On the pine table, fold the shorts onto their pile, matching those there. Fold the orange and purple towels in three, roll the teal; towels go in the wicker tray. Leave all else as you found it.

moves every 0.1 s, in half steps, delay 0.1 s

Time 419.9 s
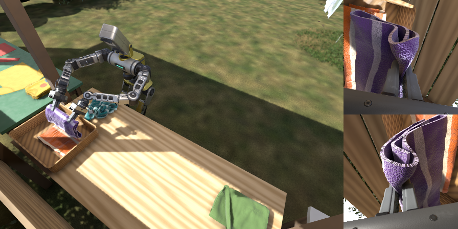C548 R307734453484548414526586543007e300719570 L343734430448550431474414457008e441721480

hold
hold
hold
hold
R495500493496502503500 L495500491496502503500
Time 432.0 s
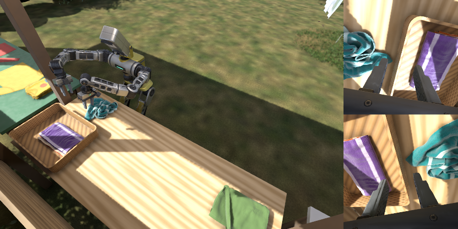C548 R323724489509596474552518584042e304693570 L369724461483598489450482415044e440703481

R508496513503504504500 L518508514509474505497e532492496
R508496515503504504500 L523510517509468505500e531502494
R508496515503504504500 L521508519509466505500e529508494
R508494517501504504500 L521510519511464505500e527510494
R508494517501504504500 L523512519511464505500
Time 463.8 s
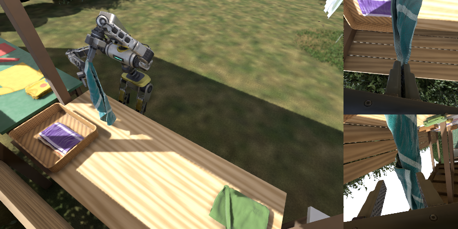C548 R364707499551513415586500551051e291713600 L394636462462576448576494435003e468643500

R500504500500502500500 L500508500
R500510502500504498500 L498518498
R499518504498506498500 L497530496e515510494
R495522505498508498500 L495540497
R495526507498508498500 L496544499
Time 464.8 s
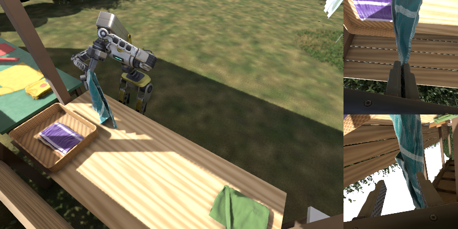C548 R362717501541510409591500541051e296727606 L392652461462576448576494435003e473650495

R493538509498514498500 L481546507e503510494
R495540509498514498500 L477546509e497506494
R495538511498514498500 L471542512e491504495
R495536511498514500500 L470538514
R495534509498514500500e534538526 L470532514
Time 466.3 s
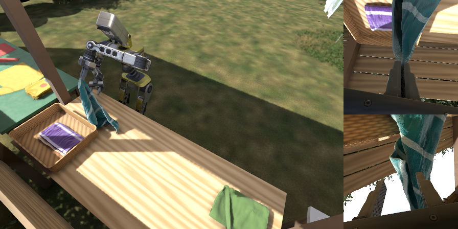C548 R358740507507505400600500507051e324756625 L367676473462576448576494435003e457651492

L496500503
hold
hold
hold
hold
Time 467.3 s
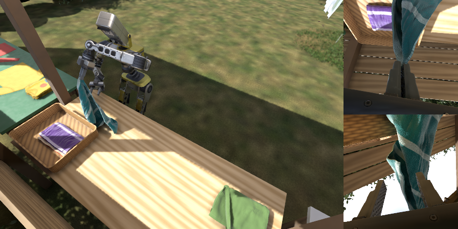C548 R358741508506504400600500506051e324756625 L366676473462576448576494435003e456651492

hold
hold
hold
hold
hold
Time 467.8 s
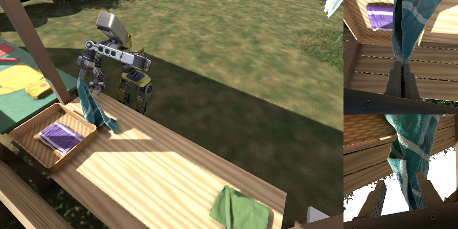C548 R358741508506504400600500506051e324756625 L366676473462576448576494435003e456651492

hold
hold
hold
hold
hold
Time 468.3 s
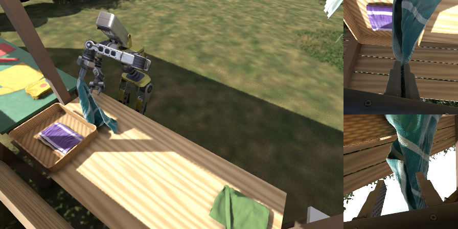C548 R358741508506504400600500506051e324756625 L366676473462576448576494435003e456651492

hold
R498500500500504500500 L494500503
R496500501500506500500 L491500507
R496500503500510500500 L485498510
R494500503500514500500 L480498513
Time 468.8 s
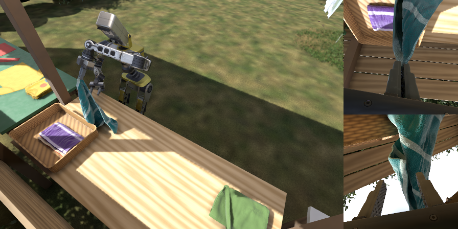C548 R358741508502504400600500502051e327757625 L364676475462576448576494435003e455650492

R493500505500516500500 L476498515
R493500505500518500500 L474500516
R493502505500518500500 L474500516
R493500505500518500500 L474498516
R491500505500518500500 L474498516
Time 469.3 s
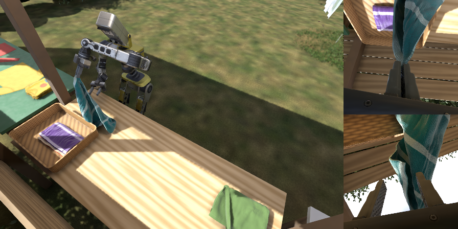C548 R356741509486505401599500486051e338762627 L357676479462576448576494435003e448649494

R491500505500518500500 L474498516e476490513
R493502505500516500500 L476498515
R495502505500516498500 L480498515
R494502503500512498500 L483500510
R496500503500508500500 L489500506
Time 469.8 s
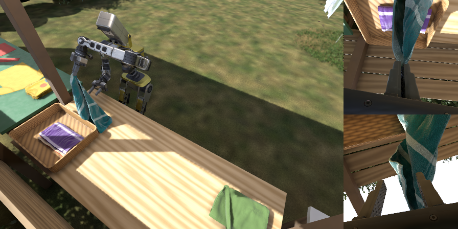C548 R354741510473505404596499473051e347765627 L352675482462576448576494435003e443648496

L492500503
hold
hold
hold
hold
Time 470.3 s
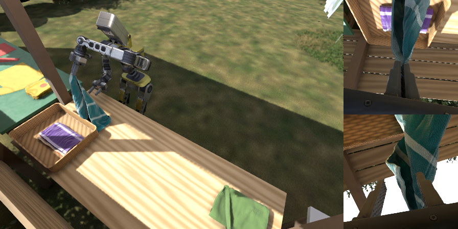C548 R354741511470505405595500470051e350766627 L350675483462576448576494435003e441648497

hold
hold
hold
hold
hold
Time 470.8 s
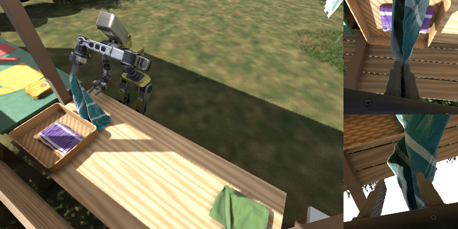C548 R354741511470505405596500470051e350766627 L350675483462576448576494435003e441648497

hold
hold
hold
hold
hold
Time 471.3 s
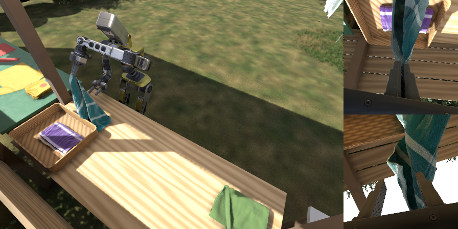C548 R354741511470505405596500470051e350766627 L350675483462576448576494435003e441648497

hold
hold
hold
R499500494500504500500e498502486
R501498490500508500500e499504478
R501498492e485500478
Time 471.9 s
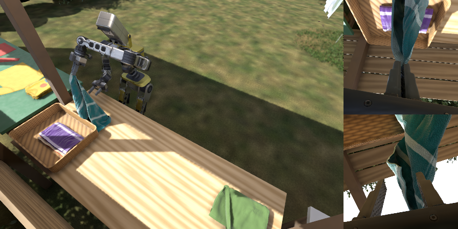C548 R354741510469505405595500469051e349766626 L350675483462576448576494435003e441648497

Re467496482
R498500498500502500497e463494483
R498498488500508500500e503504477
R497498478500514500497e536512469
R494498473500520500500e536512457
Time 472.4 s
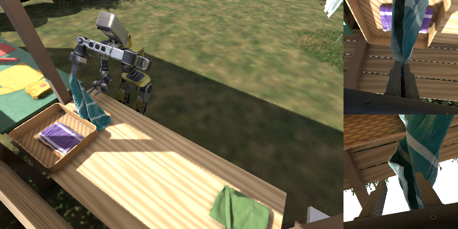C548 R354741508465505407594499465048e345766620 L350675483462576448576494435003e441647497

R492498471500522500500e521506445
R490498473500522500500e510502442
R488498473502522500497e515502447
R486498474502516500500
R484498474500510500500
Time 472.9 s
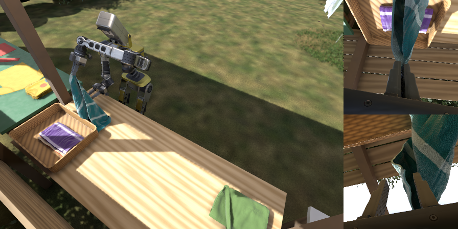C548 R351740501447505415585500447042e352767607 L350675483462576448576494435003e441647497

R482500474
R482500474
R480500474
R481500476
R481500476
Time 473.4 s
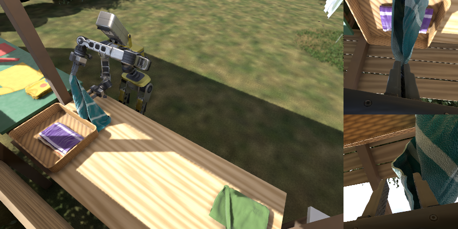C548 R346740494443505418582500443042e352767600 L350675483462576448576494435003e441647497

R481500480
R486500484
R490500489
R495500495
hold
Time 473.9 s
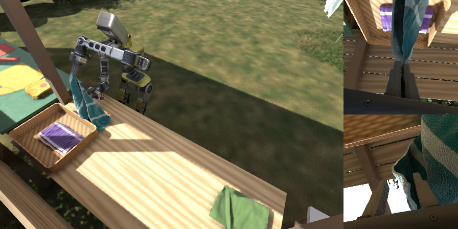C548 R342740489444505418582500443042e350766596 L350675483462576448576494435003e441647497

hold
R500500500500500500495
R500500498
R500500498500500500495
R499500496
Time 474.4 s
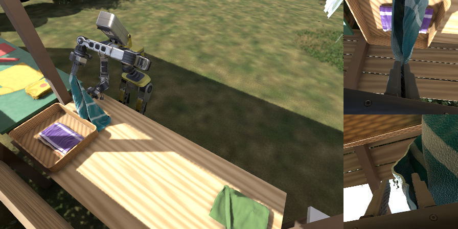C548 R342740488444505418583500443032e350766596 L350675483462576448576494435003e441647497

R499500496500500500495
hold
R500500498500500500495
hold
R500500500500500500495
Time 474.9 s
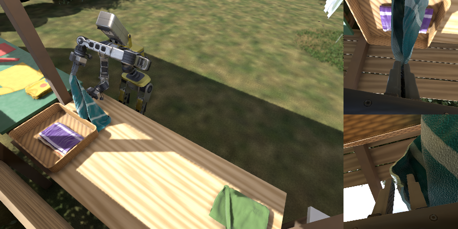C548 R342740488444505418583500444022e350766596 L350675483462576448576494435003e441647497

hold
R500500500500500500495
hold
R500500500500500500497
hold
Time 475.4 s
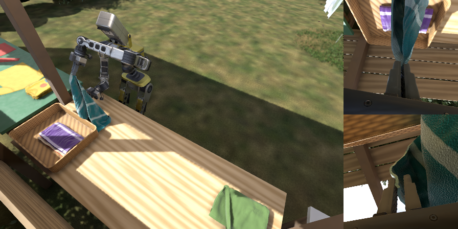C548 R342740488444505418583500444009e350766596 L350675483462576448576494435003e441647497

R500500500500500500497
hold
R500500500500500500497
hold
hold
